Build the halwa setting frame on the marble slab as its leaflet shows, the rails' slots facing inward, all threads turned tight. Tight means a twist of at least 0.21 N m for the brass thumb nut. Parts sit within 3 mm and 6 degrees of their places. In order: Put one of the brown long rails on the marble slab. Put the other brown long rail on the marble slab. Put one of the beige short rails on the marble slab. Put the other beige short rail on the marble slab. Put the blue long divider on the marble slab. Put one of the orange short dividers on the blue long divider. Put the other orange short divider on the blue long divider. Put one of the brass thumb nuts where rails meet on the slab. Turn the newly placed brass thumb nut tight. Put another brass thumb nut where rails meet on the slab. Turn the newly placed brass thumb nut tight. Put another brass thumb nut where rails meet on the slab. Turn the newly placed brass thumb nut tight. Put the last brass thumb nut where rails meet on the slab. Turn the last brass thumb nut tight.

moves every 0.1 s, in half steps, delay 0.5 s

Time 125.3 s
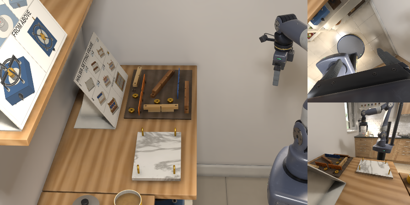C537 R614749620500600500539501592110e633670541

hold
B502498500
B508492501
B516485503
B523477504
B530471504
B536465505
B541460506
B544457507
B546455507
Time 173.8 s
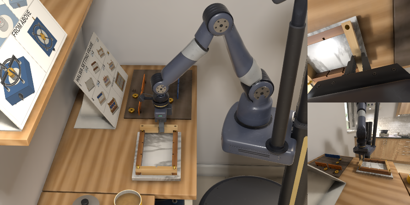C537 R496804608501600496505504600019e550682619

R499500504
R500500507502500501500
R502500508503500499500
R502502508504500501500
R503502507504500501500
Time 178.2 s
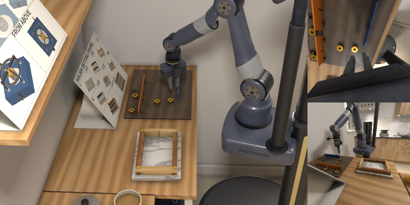C537 R512793678500600499595500532024e564678646

R502516518
R501506506500500500500
hold
hold
hold
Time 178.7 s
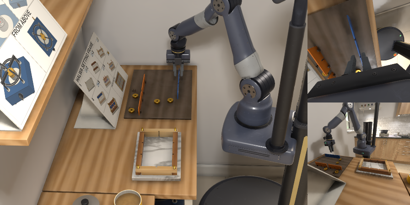C537 R517797700500600500600500493020e562683657

hold
hold
R501498498
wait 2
R501500498
hold
R500502500
R500514500
R498528499
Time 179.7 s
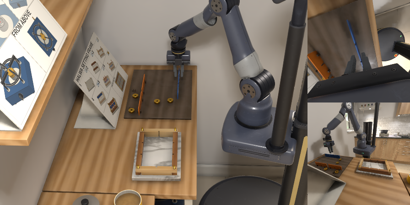C537 R517798701500600500600500493020e562683658

R499538497
R501538498
R500530500
R500520500
R501508498
R503502499
hold
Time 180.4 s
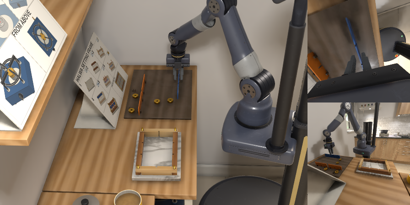C537 R517805701500600500600500493020e558686661

R502498501500500500480
hold
hold
R501500498
hold
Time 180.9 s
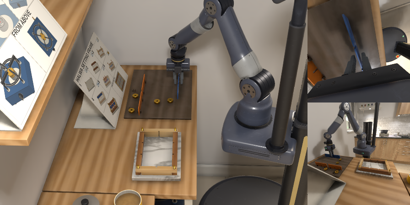C537 R517809701500600500600500493020e557688662

hold
hold
R501476498
R500450493
R495432478
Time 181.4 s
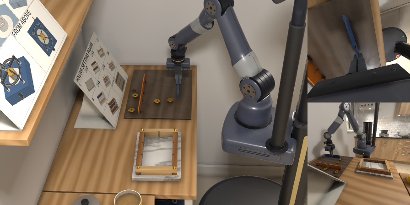C537 R517809701500600500600500493003e557688662

R491426458
R485440428
R480462403
R476482386500498500500
R477494382
R476498379
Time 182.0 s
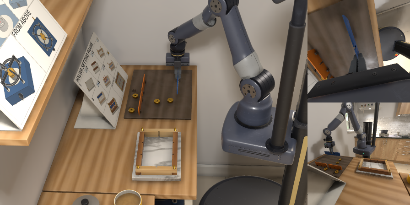C537 R516795696500600500600500493003e563681654

R477498382
R477500382
R475500381
R475500381497498501500
R475500381
